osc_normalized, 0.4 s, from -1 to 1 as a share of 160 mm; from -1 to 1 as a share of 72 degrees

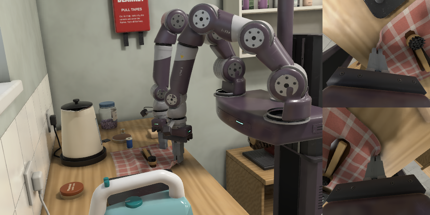R 353 -197 14, -1 0 -100, -63 -78 1, 2. L 340 -27 25, 1 0 -100, 66 -75 0, 3. Base. Camera 624 969 478, -22 -94 -25, -97 24 -7

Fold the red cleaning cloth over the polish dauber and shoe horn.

[-0.238, -0.037, 0.123, 0.001, -0.003, -0.029, 0.97, -0.182, 0.001, 0.039, 0.001, 0.000, 0.028, 0.88, 0.000, 0.000, 0.000]
